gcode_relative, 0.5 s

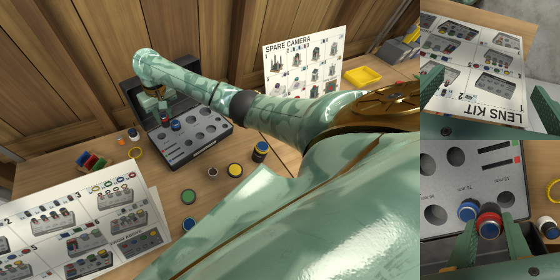R 541 -229 940, 0 -1 -100, 8 100 -1, 31. L 363 268 1127, -1 1 -100, 30 95 1, 110. Base. Head -42 55. Camera 95 -48 1445, 43 -38 -82, -67 -74 0

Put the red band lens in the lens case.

T1 G91 G1 X6.6 Y22.9 Z-36.6 A-0.1 B-0.3 C0.4 S21.1
